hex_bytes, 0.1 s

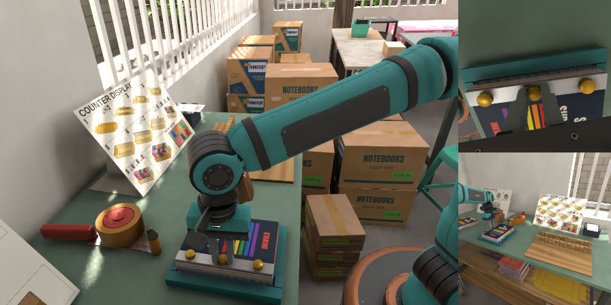R -38 480 409, 0 100 1, -99 0 15, 19. Base. Camera 1369, -3 51 86, 100 5 0

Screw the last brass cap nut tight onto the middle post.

80080080080A801A8BE1E800800800
